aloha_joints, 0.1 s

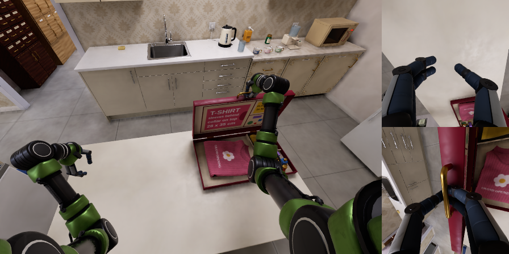R joints 19 38 92 24 -64 160, 772 -390 421, 49 3 -87, -87 -6 -49, 0, tips 0 -5 143, 12 2 145, -12 2 145. L joints 37 13 119 33 -104 142, 473 442 290, 0 0 -100, 95 -30 0, 35, tips 0 27 145, 12 -26 147, -12 -26 147. Torso joints 726. Base. Head -6 49. Camera 114 -9 929, 65 -6 -75, -10 -100 0
[0.648, 0.233, 2.078, 0.571, -1.810, 2.475, 0.28, 0.000, 0.027, 0.145, 0.012, -0.026, 0.147, -0.012, -0.026, 0.147, 0.334, 0.658, 1.604, 0.417, -1.114, 2.798, 0.00, 0.000, -0.005, 0.143, 0.012, 0.002, 0.145, -0.012, 0.002, 0.145, 0.726, 0.000, 0.000, 0.000, -0.099, 0.851]

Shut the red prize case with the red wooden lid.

[0.650, 0.232, 2.079, 0.573, -1.810, 2.474, 0.28, 0.000, 0.027, 0.145, 0.012, -0.026, 0.147, -0.012, -0.027, 0.147, 0.371, 0.552, 1.780, 0.452, -1.161, 2.801, 0.00, 0.000, 0.004, 0.138, 0.012, -0.008, 0.141, -0.012, -0.007, 0.141, 0.726, 0.000, 0.000, 0.000, -0.098, 0.851]
